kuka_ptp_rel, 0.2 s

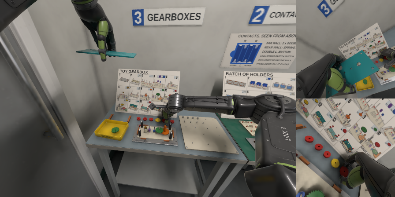R joints 109 65 -114 112 56 -70 78, 511 -346 8, 2 -3 -100, 92 -39 2, 29, tips 15 26 124, 24 69 125, 6 70 125, -10 41 64, -21 39 58. L joints 131 -10 -80 28 98 -91 20, 525 -85 394, -1 0 -100, -90 43 1, 76, tips 14 -2 125, 21 -95 126, 4 -93 125, -12 -93 122, -28 -97 106. Torso joints 259. Base. Camera 104 -41 446, 79 -37 -50, -42 -91 0

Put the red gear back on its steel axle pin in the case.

R: GRIP(12.9)
R: SET_thumb({thumb_x 1.2, thumb_y 4.6, thumb_z -2.4})
R: SET_index({index_x -0.6, index_y -3.2, index_z -1.3})
R: SET_middle({middle_x 0.0, middle_y -3.1, middle_z -1.4})
R: SET_ring({ring_x 0.0, ring_y 0.0, ring_z -1.2})
R: SET_little({little_x 0.1, little_y 1.0, little_z -1.2})
L: GRIP(61.2)
